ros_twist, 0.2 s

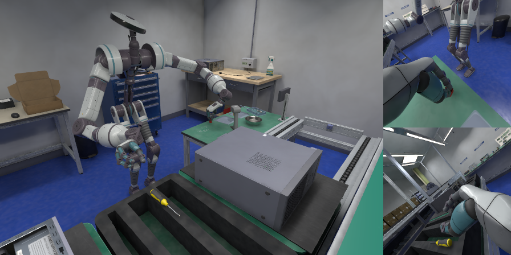R 852 -474 984, 98 -3 -18, 1 -98 20, 34, tips 22 31 153, 33 85 155, 9 85 154. L 425 502 783, -15 8 -99, 28 96 4, 0, tips 19 -51 152, 31 -65 154, 9 -54 86. Base. Camera 1582 -840 1496, -66 63 -41, 69 72 -1

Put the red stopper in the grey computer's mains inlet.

right_twist: {linear: {x: 0.000, y: 0.000, z: 0.000}, angular: {x: 0.00, y: 0.00, z: 0.00}}
right_gripper: {position: 0.034}
right_thumb: {thumb_x: 0.000, thumb_y: 0.000, thumb_z: 0.000}
right_index: {index_x: 0.000, index_y: 0.000, index_z: 0.000}
right_middle: {middle_x: 0.000, middle_y: 0.000, middle_z: 0.000}
left_twist: {linear: {x: 0.024, y: -0.063, z: 0.185}, angular: {x: -0.05, y: -0.08, z: 0.04}}
left_gripper: {position: 0.000}
left_thumb: {thumb_x: 0.005, thumb_y: -0.001, thumb_z: 0.005}
left_index: {index_x: 0.000, index_y: 0.000, index_z: 0.000}
left_middle: {middle_x: 0.000, middle_y: -0.002, middle_z: -0.012}
cmd_vel: {linear: {x: 0.000, y: 0.000}, angular: {z: 0.00}}
